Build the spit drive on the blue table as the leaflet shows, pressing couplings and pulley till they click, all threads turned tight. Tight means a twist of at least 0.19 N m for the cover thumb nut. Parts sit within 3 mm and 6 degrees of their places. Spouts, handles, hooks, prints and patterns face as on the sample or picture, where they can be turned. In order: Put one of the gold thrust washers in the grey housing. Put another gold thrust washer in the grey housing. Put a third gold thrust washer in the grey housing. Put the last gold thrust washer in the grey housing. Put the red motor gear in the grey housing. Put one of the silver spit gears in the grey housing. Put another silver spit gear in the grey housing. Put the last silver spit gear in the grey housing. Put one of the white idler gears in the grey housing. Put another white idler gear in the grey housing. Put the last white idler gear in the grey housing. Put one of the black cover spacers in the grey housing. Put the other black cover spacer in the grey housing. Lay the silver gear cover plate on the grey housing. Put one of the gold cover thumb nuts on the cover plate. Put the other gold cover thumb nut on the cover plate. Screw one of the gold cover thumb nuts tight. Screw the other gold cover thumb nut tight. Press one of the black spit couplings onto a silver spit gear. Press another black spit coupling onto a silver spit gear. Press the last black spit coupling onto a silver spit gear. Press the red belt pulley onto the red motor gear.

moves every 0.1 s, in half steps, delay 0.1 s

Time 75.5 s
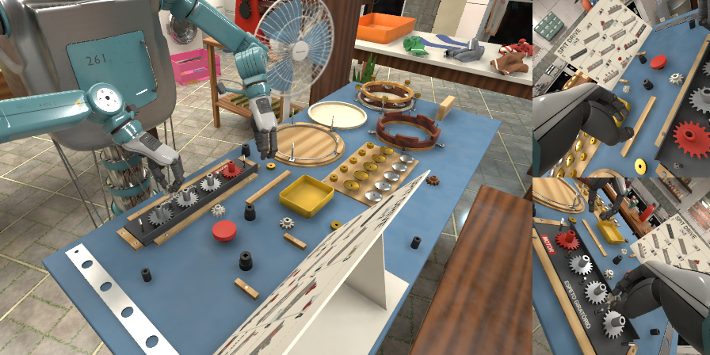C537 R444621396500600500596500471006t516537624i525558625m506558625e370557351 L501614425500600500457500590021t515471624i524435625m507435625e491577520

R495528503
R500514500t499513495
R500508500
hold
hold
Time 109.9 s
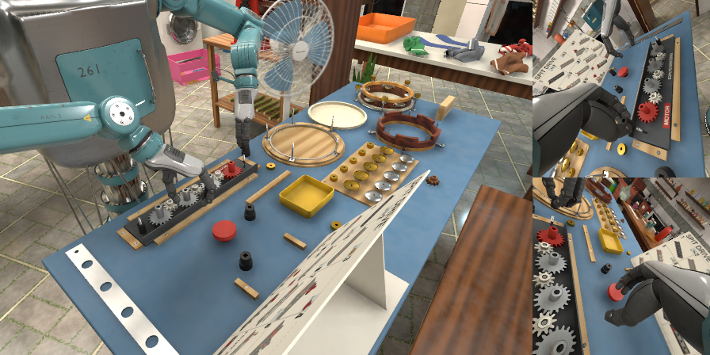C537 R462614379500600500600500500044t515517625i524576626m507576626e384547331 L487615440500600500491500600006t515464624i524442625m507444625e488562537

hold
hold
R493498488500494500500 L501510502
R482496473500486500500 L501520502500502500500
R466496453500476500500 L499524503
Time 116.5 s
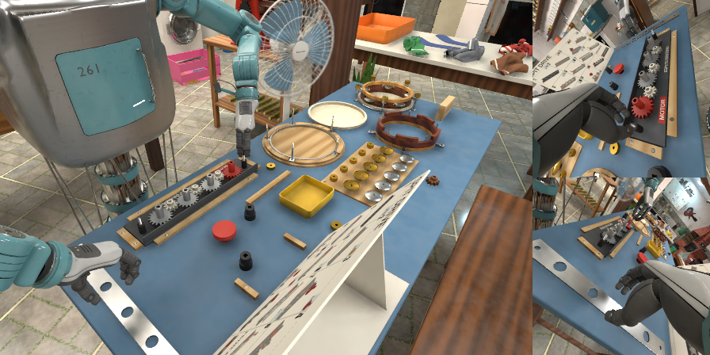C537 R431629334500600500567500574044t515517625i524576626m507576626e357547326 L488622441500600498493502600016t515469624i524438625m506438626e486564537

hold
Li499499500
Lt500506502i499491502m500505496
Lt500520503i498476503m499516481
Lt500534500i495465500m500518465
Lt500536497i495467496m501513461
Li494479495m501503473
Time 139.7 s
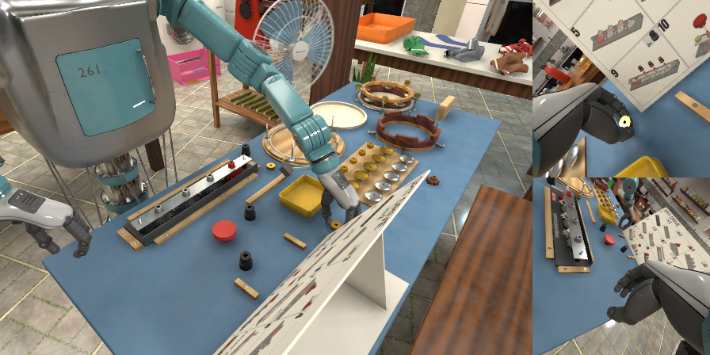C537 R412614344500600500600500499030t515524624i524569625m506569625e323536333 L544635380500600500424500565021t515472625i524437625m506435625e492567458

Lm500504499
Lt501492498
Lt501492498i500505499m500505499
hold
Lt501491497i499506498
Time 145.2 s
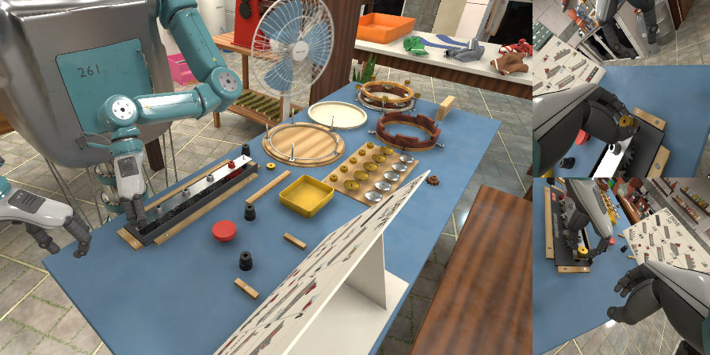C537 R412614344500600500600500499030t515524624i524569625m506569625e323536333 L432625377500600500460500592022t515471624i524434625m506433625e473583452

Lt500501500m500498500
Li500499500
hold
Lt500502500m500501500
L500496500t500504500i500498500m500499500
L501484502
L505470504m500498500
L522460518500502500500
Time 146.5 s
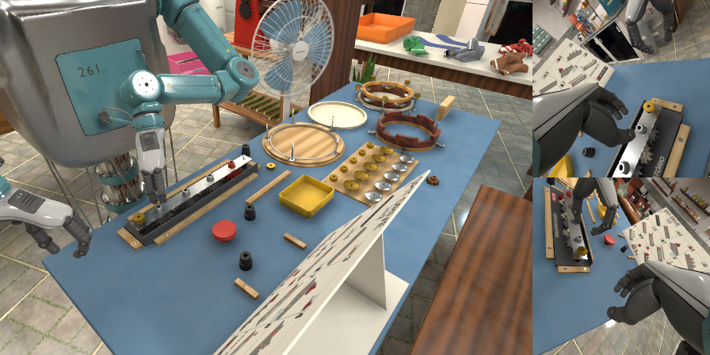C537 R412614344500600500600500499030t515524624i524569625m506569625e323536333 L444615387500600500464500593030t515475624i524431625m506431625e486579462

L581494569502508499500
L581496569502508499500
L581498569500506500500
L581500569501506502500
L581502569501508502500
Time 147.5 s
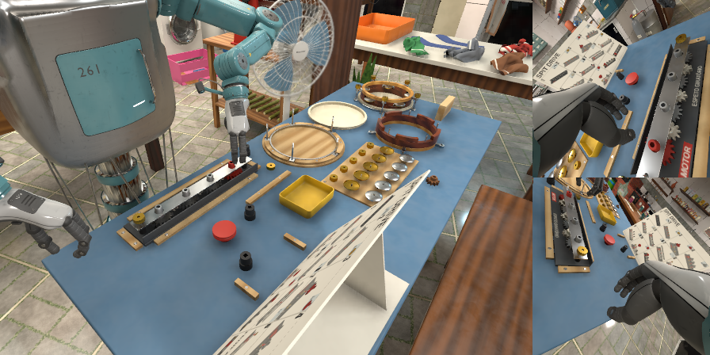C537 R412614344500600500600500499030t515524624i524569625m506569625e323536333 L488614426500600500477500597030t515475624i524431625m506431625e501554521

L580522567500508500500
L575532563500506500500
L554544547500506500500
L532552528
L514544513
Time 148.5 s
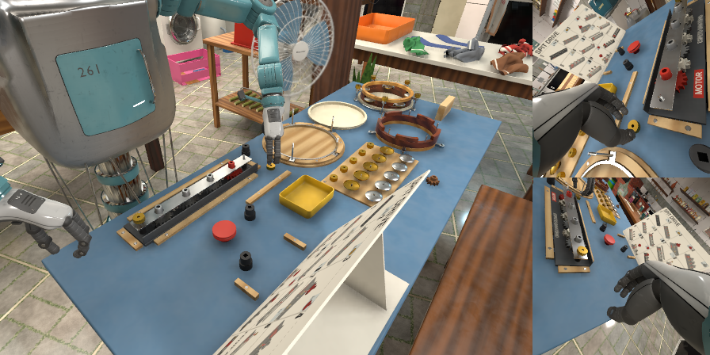C537 R412614344500600500600500499030t515524624i524569625m506569625e323536333 L507628442500600500483500599030t515475624i524431625m506431625e497550531

hold
L500500500
hold
hold
L500506500
L500514500
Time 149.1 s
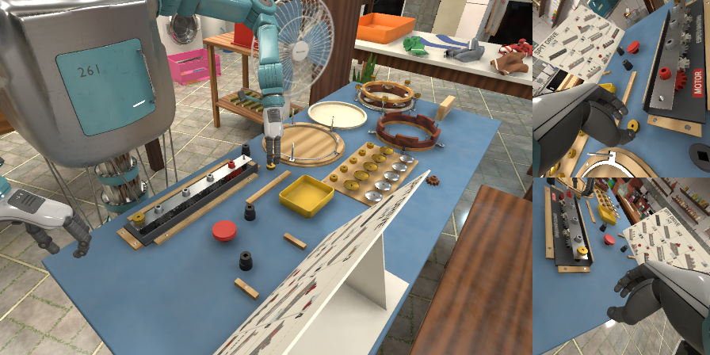C537 R412614344500600500600500499030t515524624i524569625m506569625e323536333 L507629442500600500484500599030t515475624i524431625m506431625e497550531

L500528500
L502536499t500497500i500503500m500502500
L500530500t500495500i500505500m500505500
L500516500t500495500i500505500
L500506500t500496500i500505500m500505500
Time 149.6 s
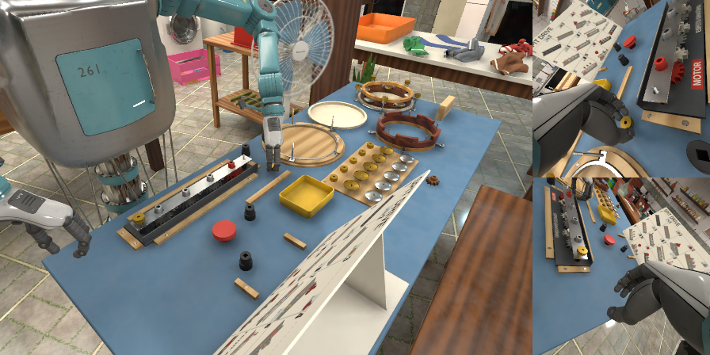C537 R412614344500600500600500499030t515524624i524569625m506569625e323536333 L507635441500600500484500599022t515472624i524435625m506434625e497553529

Lt500501500i500505500m500502500
Lt500498500i500501500
Lt501491498i499503499m500503499
Lt501484496i499504498m500505498
Lt501484495i499506498m500507497
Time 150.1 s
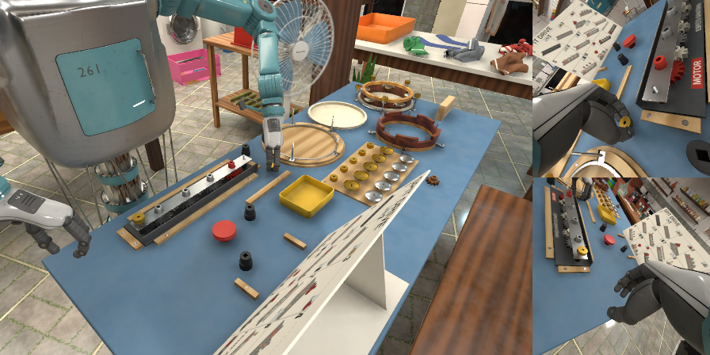C537 R412614344500600500600500499030t515524624i524569625m506569625e323536333 L507635441500600500484500599019t515470624i524437625m506436625e497553529

Lt501484495i499508498m500508497
hold
hold
R507496512500496500500 L500486500m499509497
R517494530500492500500 L498470501500502500500
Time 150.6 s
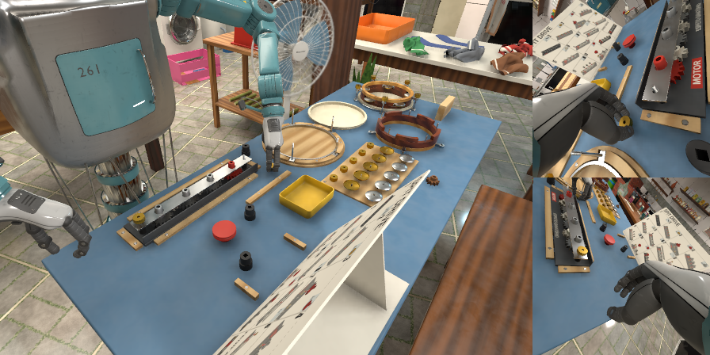C537 R412614345500600500600500500030t515524624i524569625m506569625e323536333 L507635441500600500484500599018t515469624i524437626m506436625e497553529

R531494551500484500500e546500481 L491448500500506500500
R545496571500478500500e565502472 L480430497500510500500
R554498582500474500500e584506470 L460426498500514500500
R554500587500472500500 L439432498500514500500
R553500585500474500500 L427452498500514500500
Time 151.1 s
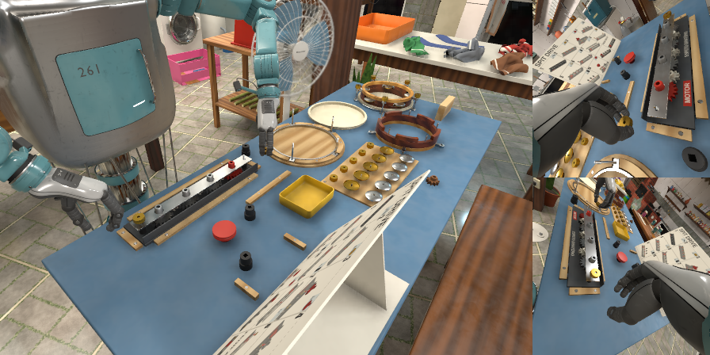C537 R422613361500600500599500517030t515524624i524569625m506569625e336536328 L501620441500600500492500600018t515469624i524437626m506436625e497547532

R546502577500476500500 L426476499501512502500
R533508555500482500500 L444506499501510502500
R521512532500490500500 L468526500500508500500
R508516514 L486530499
R503518505502498499500 L496524500
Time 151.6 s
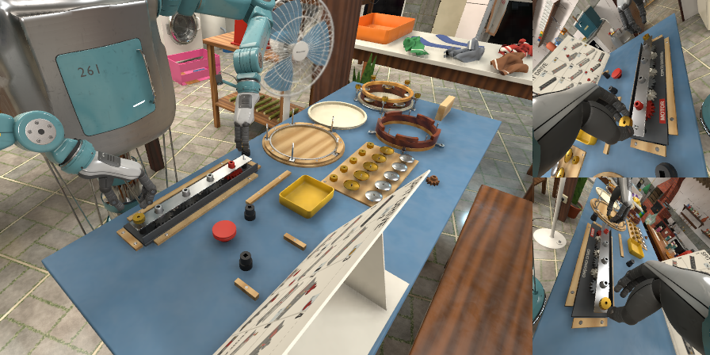C537 R431615376500600500595501533030t515524624i524569625m506569625e356541325 L487619441501600500501500600018t515469624i524437626m506436625e496548533

R500514500 L500514500
R499508498
hold
R500500500
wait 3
R501502502 L500502500
R501504502 L502502499e504494495
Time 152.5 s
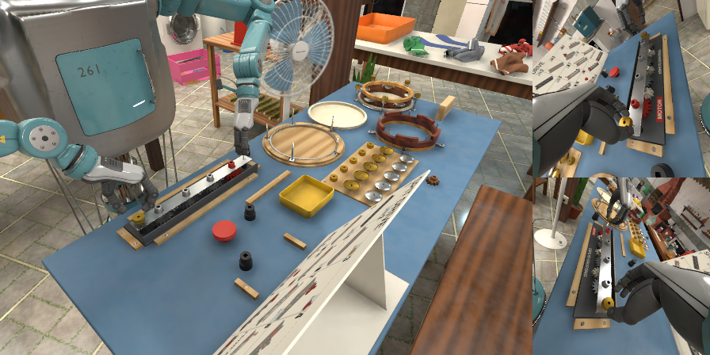C537 R431617376500600500594500533030t515524624i524569625m506569625e356542325 L487621441500600500501500600018t515469624i524437626m506436625e496549533

R503506501 L502506499
R503506501 L502508499
R501506502 L499510498
R501508502 L500510500
R500510500 L500510500
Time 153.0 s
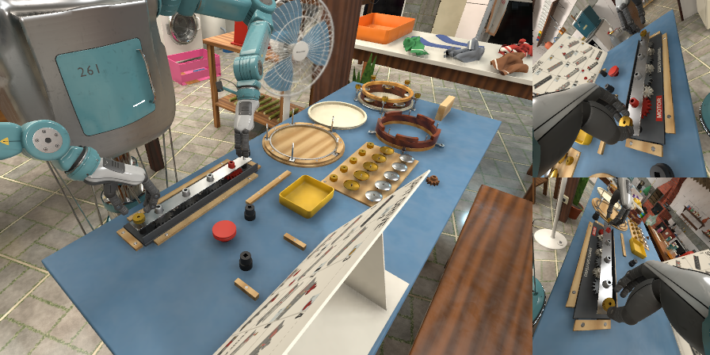C537 R432619376500600500594500533030t515524624i524569625m506569625e357543325 L487623441500600500501500600018t515469624i524437626m506436625e497549532

R500510500 L500510500
R500510500 L500508500
R500510500
R500510500 Lt500485495
R500510500
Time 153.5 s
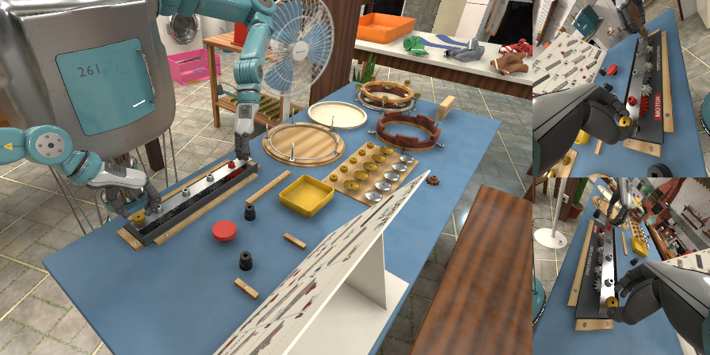C537 R432621376500600500594500533030t515524624i524569625m506569625e357545326 L487625441500600500501500600018t515469624i524437626m506436625e497550531

R500508500
R500508500
R500510500
R500510500
R500508500t500505500i500495500m500495500e504500500
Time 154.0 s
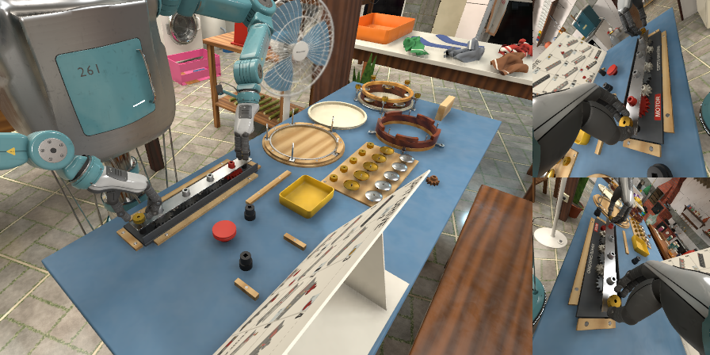C537 R432624376500600500594500533030t515524624i524569625m506569625e357547326 L487625441500600500501500600018t515470624i524437626m506436625e497550531

R500506500e506496499
R500504500t500505500i500494500m500495500e504500500
Rt500499500i500494500m500495500
Ri500494500m500495500
Rt500502500i500499500m500499500
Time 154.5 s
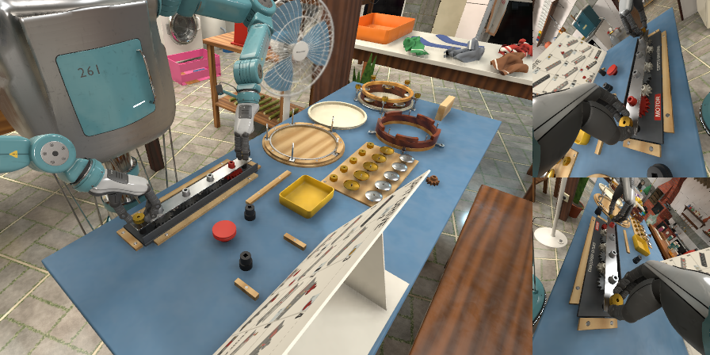C537 R432625376500600500594500533021t515526624i524562626m506563626e358546326 L487625441500600500501500600018t515470624i524437626m506436625e497550531

Rt500509498i499498498m500498498
Rt501515496i499495498m500496497
Rt501517495i498493497m500493497
Rt501515496
Rt501512497i499493498
Rt500510498i499494499m500494498
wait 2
Ri499495498e487518505
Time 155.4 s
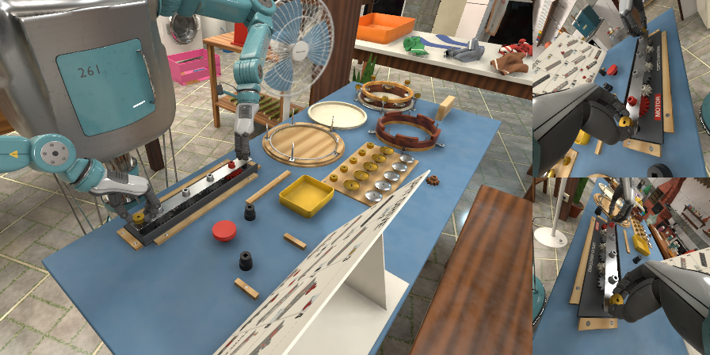C537 R432625376500600500594500533018t515529624i524562626m507563625e358546326 L487625441500600500501500600018t515470624i524437626m506436625e497550531

Re474538510
Re468546513
Re470546517
Re471546519
Re472546520
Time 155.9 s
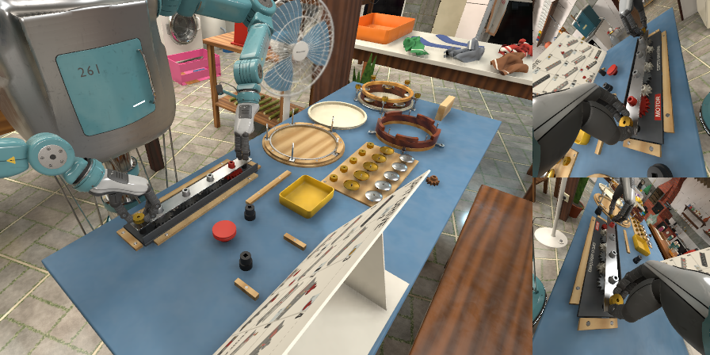C537 R432625376500600500594500533018t515529624i524562625m507563625e351557329 L487625441500600500501500600018t515470624i524437626m506436625e497550531

Re476546523
Re477544525
Re478546526
Re480548530
Re480548534
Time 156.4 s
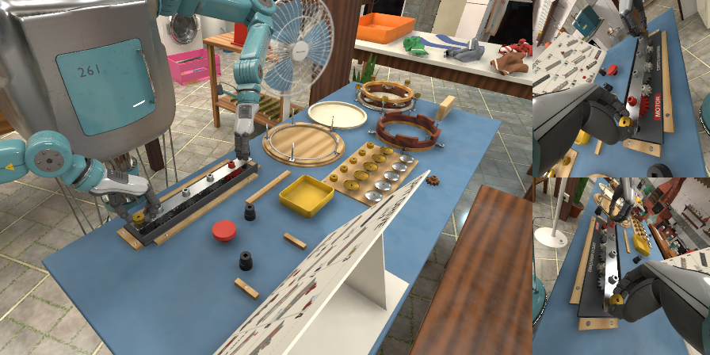C537 R432625376500600500594500533018t515529624i524562625m507563625e345569336 L487625441500600500501500600018t515470624i524437626m506436625e497550531

Re482550538
Re485552543
Re487552546
Re488552553
Re493546548
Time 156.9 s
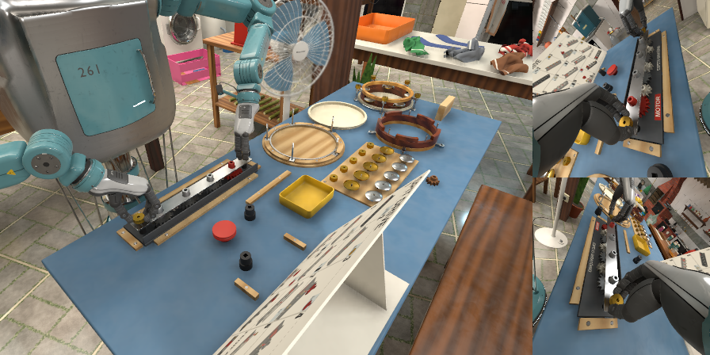C537 R432625376500600501594500533018t515529624i524562625m507563625e341583347 L487625441500600500501500600018t515470624i524437626m506436625e497550531

hold
hold
hold
hold
Lt500486496i499508497m500509496e491516508
Le484526512
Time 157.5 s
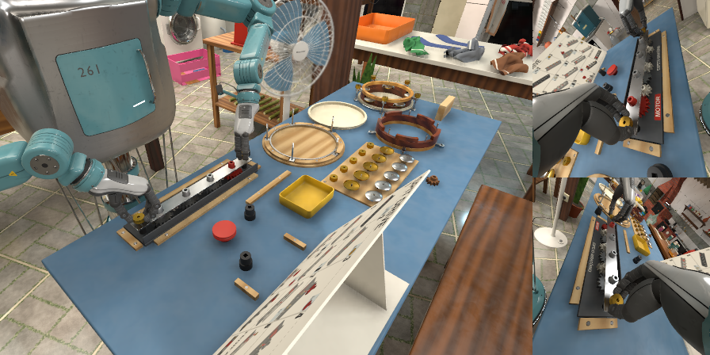C537 R432625376500600500594500533018t515529624i524562625m507563625e340586351 L487625441500600500501500600018t515470624i524437626m506436625e496551532

Le481530511
Le481528511
Le481528511
Le480530509
Le475534509
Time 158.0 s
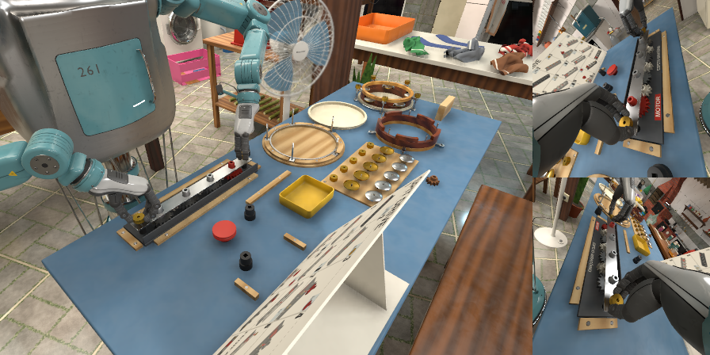C537 R432625376500600500594500533018t515529624i524562625m507563625e340586351 L487625441500600500501500600018t515470624i524438625m506437625e491559535

Le473538509
Le469542506
Le466544505
Le460550502
Le455554498
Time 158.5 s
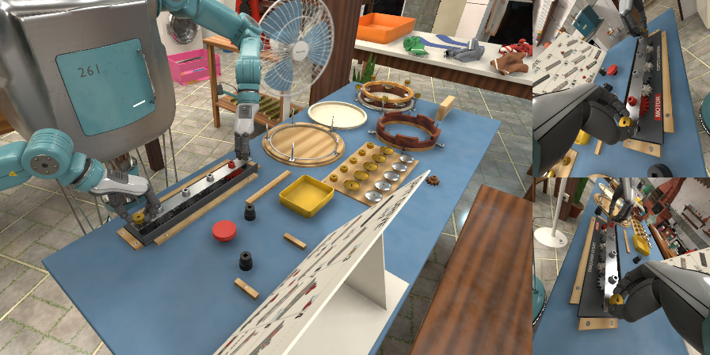C537 R432625376500600500594500533018t515529624i524562625m507563625e340586351 L487625441500600500501500600018t515470624i524438625m506436625e483570536

Le450558494
Le445562488
Le446558482
hold
hold
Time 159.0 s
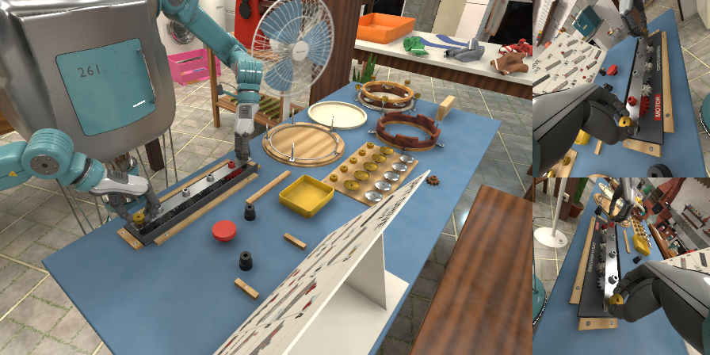C537 R432625376500600500594500533018t515529624i524562625m507563625e340586351 L487625441500600500501500600018t515470624i524438625m506436625e472583534

hold
L500502500
R500502500500502500500t501516495i499493498m499492497 L502502499500502500500t502478492i498511496m500512494
R500502500500516500500t502519494i499491498m499490496 L502502499500516500500t503473490i497514495m500514494
R500502500500534500500t502520493i499490497m499489496 L502502499500534500500e525488491
R500502500498560501500t502521493 L502502499501562502500
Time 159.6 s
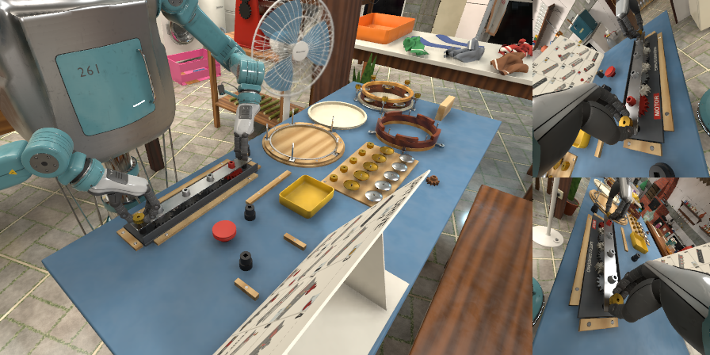C537 R432625376500600500597500526017t515530624i524562625m506563625e340586351 L487625441500600500509500600017t516470624i524438625m506437625e472583533

R500502500498584501500t502524492i498489497m500488495e498558582 L502502499501584502500e553486460
R500502500500596500500t503526490i497488496m500487494 L503502501500596500500
R500502500500598500500t504527489i497487495m499486493 L502502499500600500500
R500502500500598500500 L502502499500600500500
R500502500498596501500m499486494 L502502499500600500500
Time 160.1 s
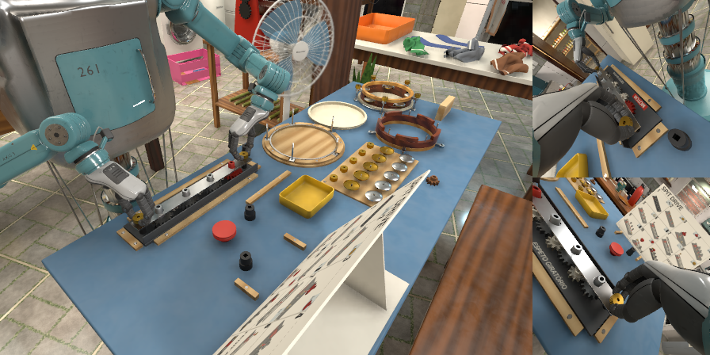C537 R432625376500600501582500443016t514531624i525561625m505562625e344602378 L487625441500600500582500557017t516470624i523438625m507437625e486580518

R500500500498578501500 L502502499500600500500t501472489
R500500500498556501500 L501502497501596502500e538484421
R499500498500530500500 L501500497501578502500e539470439
L499500498500558500500e532468459
L499502498502532499500
